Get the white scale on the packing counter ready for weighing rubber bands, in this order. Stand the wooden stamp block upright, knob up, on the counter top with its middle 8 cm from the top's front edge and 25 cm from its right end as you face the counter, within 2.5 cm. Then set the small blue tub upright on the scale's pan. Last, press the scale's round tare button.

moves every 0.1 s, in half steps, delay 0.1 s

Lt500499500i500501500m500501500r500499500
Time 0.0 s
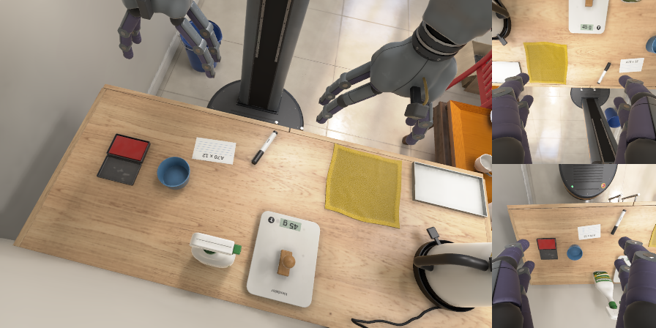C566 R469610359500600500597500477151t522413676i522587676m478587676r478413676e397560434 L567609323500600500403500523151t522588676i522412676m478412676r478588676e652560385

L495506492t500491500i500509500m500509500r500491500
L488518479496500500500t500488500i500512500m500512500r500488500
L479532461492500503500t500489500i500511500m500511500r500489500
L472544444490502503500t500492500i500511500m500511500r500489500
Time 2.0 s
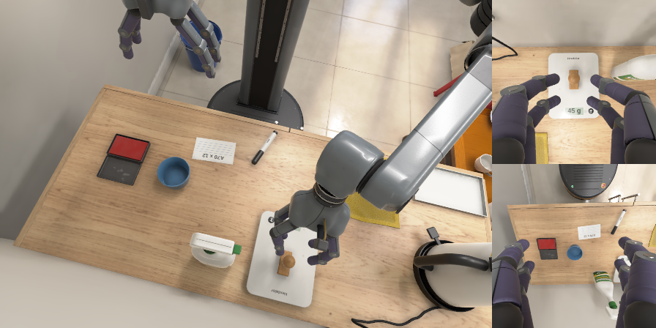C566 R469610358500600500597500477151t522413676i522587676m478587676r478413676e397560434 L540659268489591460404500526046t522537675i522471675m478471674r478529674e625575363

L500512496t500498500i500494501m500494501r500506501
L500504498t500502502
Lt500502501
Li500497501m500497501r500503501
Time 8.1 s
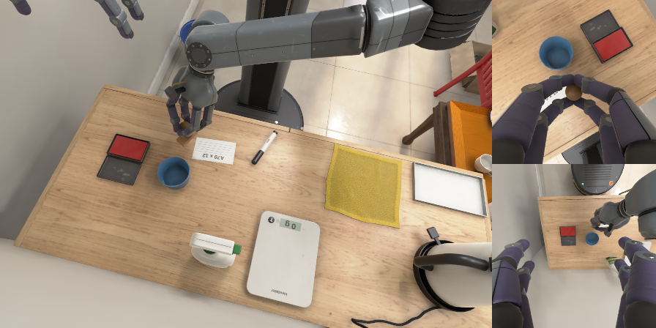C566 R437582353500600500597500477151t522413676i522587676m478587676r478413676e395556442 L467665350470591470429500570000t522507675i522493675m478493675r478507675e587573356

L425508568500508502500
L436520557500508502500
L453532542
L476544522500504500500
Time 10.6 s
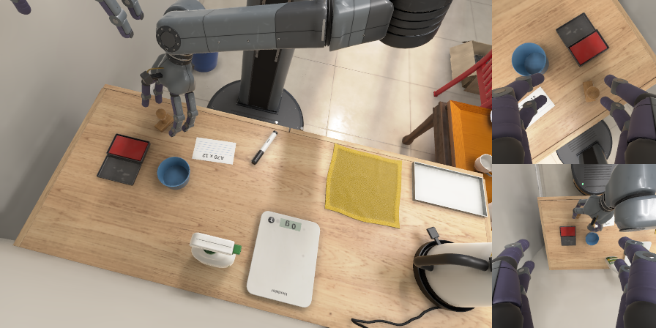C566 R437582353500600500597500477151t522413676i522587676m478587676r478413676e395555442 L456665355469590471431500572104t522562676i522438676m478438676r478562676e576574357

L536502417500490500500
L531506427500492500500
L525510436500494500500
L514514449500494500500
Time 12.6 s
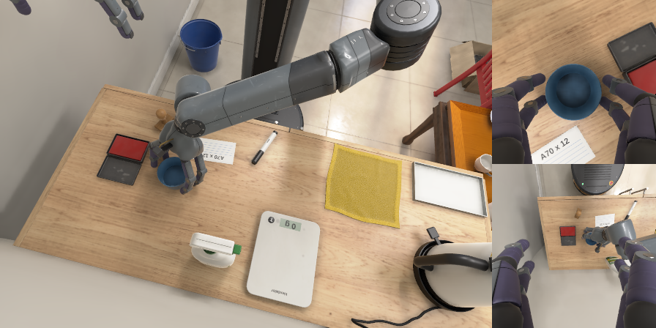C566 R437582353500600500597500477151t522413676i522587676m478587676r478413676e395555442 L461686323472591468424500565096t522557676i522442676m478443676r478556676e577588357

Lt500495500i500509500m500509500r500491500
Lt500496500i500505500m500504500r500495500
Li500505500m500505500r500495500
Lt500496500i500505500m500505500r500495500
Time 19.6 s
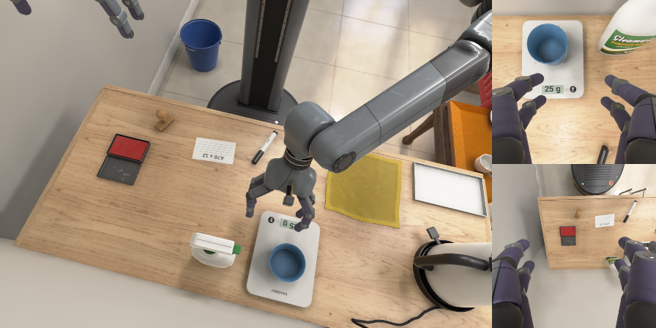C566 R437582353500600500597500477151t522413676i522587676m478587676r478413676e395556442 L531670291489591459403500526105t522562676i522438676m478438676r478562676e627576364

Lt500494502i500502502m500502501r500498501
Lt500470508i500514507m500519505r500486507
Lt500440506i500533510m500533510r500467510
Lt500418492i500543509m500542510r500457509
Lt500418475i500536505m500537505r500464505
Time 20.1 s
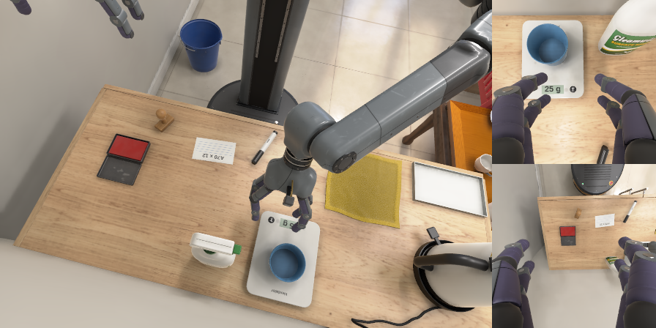C566 R437582353500600500597500477151t522413676i522587676m478587676r478413676e395556442 L530670291489591459403500526047t522521684i522455684m478457684r478545684e627576364

Lt500445474
Lt500472483i500513499m500514499r500491500
Lt499488491i500513499m500507499r500495499
Lt495494495i500530489m500515488r500484488
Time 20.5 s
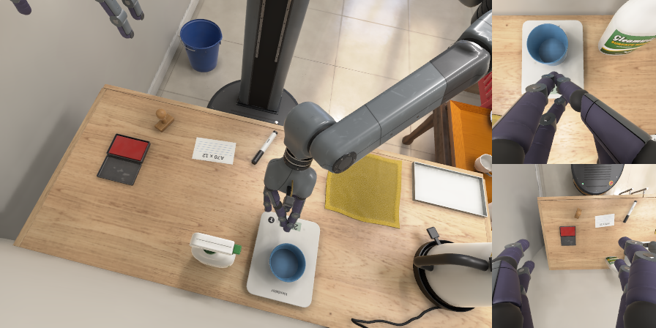C566 R437582353500600500597500477151t522413676i522587676m478587676r478413676e395556442 L531670291489591459403500526000t522474673i522463689m478486687r478517687e627576364

Lt487511501i500528470m500506471r500491470
Lt481522502i500525449m500496452r500496452
Lt484523502i500518451m500494456r500504452
Lt493514500i500510463m500494472r500505472
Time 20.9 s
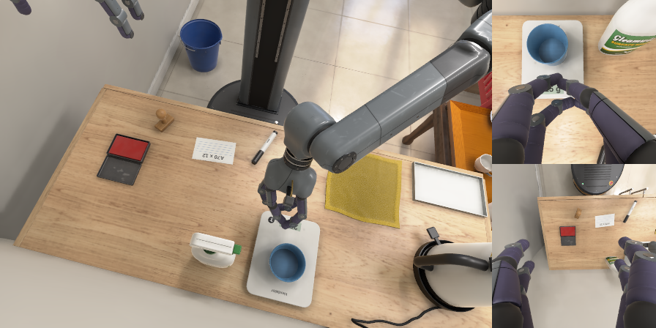C566 R437582353500600500597500477151t522413676i522587676m478587676r478413676e395556442 L531670291489591459404500526000t510485675i522477670m478493662r478508663e627576364

Lt496508499i500495489m500495487
Lt497503499i500496497m500496494r500503496
Lt498502500i500498496m500498496r500501496
L500510502t499499500
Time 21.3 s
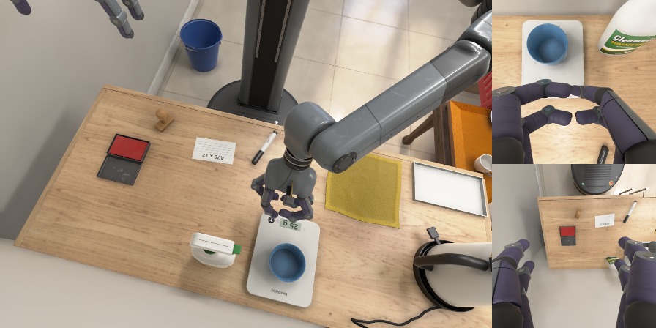C566 R437582353500600500597500477151t522413676i522587676m478587676r478413676e395556442 L530670291489591459404500526000t501501675i522486635m478487631r478513634e627576364

L500528502t500498500
L498546502
L498554502
L500552502t500500501i500501499
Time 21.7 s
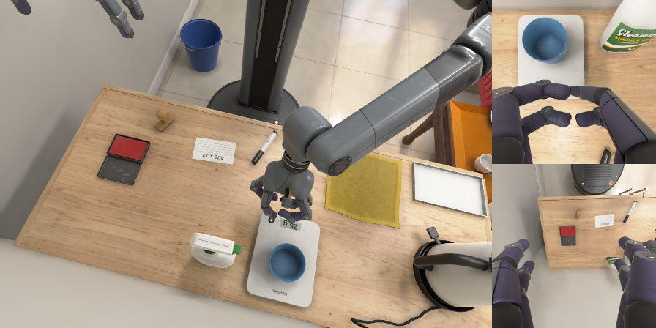C566 R437582353500600500597500477151t522413676i522587676m478587676r478413676e395556442 L530677291489591459404500526000t500500675i522486631m478486630r478513630e625579363

L502536500
L500524502
L500516502
L500512502
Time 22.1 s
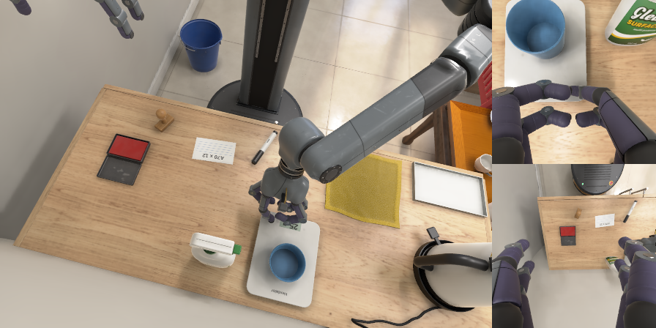C566 R437582353500600500597500477151t522413676i522587676m478587676r478413676e395556442 L530685291489591459404500526000t500500676i522486630m478486630r478513630e623582363

hold
hold
L502504500
Lt500501500
L502492500
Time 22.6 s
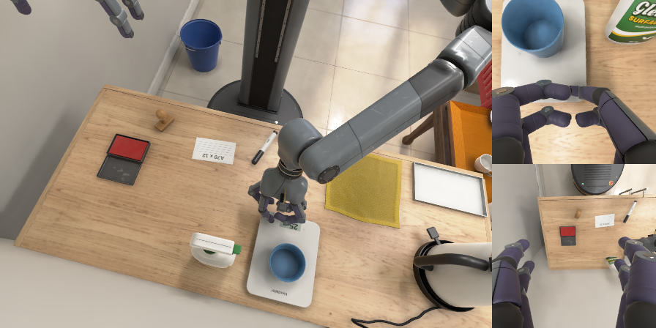C566 R437582353500600500597500477151t522413676i522587676m478587676r478413676e395556442 L530686291489591459404500526000t500499676i522487630m478486630r478513630e623582363

L504472502t500502501
L507446514e521468506
L510422529t500500501
L518412547t500499500
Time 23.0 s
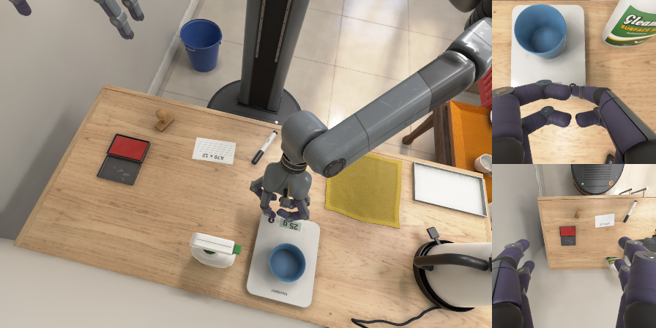C566 R437582353500600500597500477151t522413676i522587676m478587676r478413676e395556442 L531678293489590459404500526000t500501677i522487630m478486630r478513630e626579364

L523416560
L523432560
L520450547
L512470527
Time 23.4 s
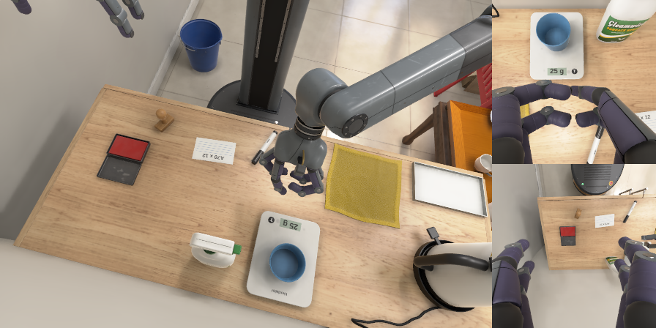C566 R437582354500600500597500477151t522413676i522587676m478587676r478413676e395556442 L536660306488590459404500526000t500500677i522487630m478486630r478513630e638571371

L505488512
L498498504
hold
hold
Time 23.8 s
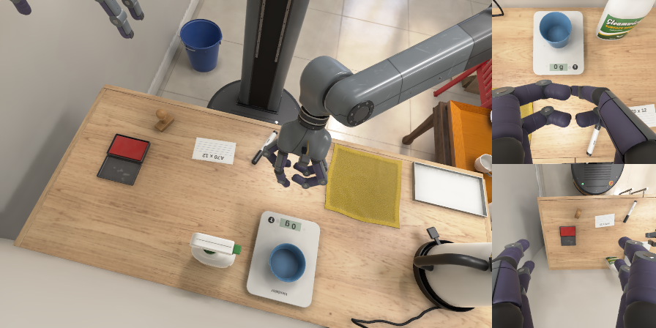C566 R437582353500600500597500477151t522413676i522587676m478587676r478413676e395556442 L536659308489591459404500526000t500500677i522487630m478486630r478513630e639571372

Lt501504501i500499505m500499505r500501504
Lt506526507i500489525m500489525r500511524
Lt512554508i500461544m500461544r500540544
Lt518573500i500441540m500442540r500559540
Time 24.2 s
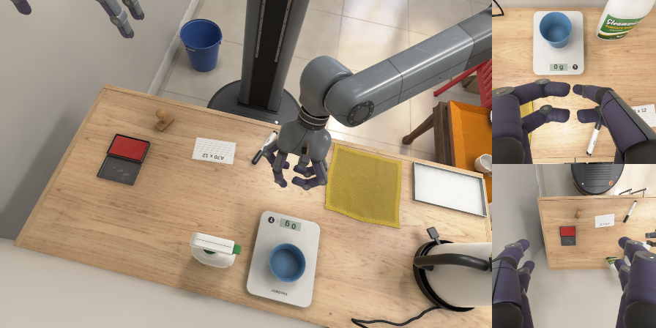C566 R437582353500600500597500477151t522413676i522587676m478587676r478413676e395556442 L537659308489591459403500526030t506525683i522476655m478475655r478524655e639571372

Lt513560494i500442522m500443522r500558522
Lt509535492
Lt505516494i500480498m500480498r500520498
Lt503506497
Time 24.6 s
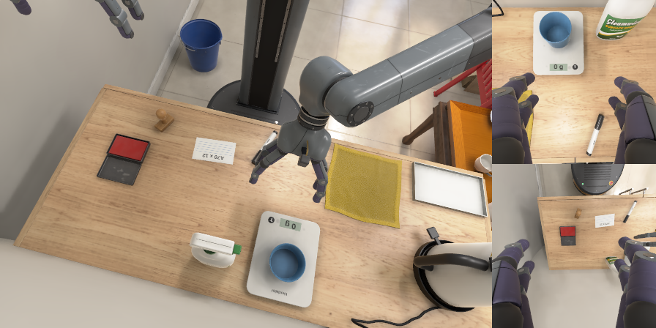C566 R437582353500600500597500477151t522413676i522587676m478587676r478413676e395556442 L536659308489591459403500526145t520583678i522419677m478420677r478580677e639571372

Lm500494499r500506499
hold
hold
hold
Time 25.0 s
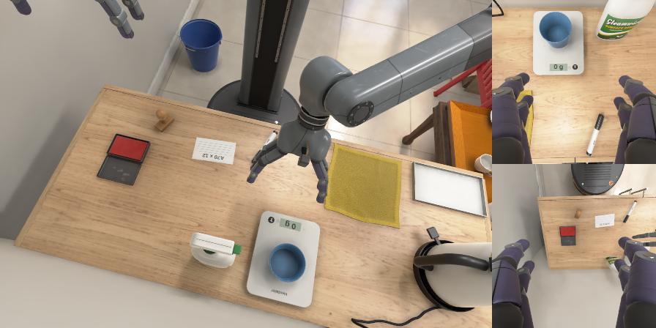C566 R437582353500600500597500477151t522413676i522587676m478587676r478413676e395556442 L536659308489591459404500526151t522588675i522413676m478412676r478588676e639571372

hold
hold
hold
hold
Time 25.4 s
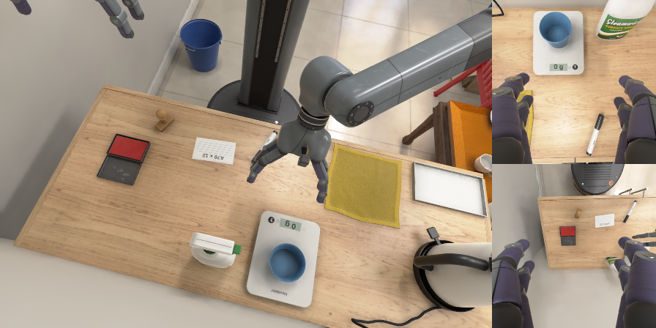C566 R437582353500600500597500477151t522413676i522587676m478587676r478413676e395556442 L536659308489591459404500526151t522588675i522413676m478412676r478588676e639571372

hold
hold
hold
hold
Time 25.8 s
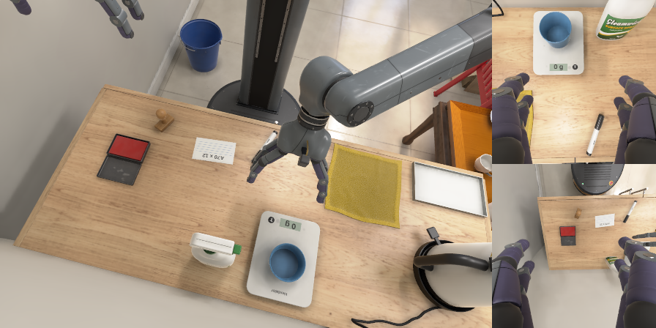C566 R437582353500600500597500477151t522413676i522587676m478587676r478413676e395556442 L536659308489591459404500526151t522588675i522413676m478412676r478588676e639571372

done
